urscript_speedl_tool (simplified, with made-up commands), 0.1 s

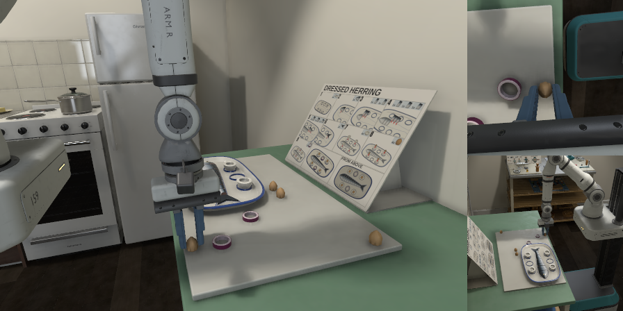R -90 292 451, 1 100 0, -96 1 -29, 21. Camera 327, -1 29 96, 100 4 0

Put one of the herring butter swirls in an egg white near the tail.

speedl(in_tool([-0.001, 0.004, -0.085, 0.00, 0.00, 0.00]), a=5)
rq_move(208)
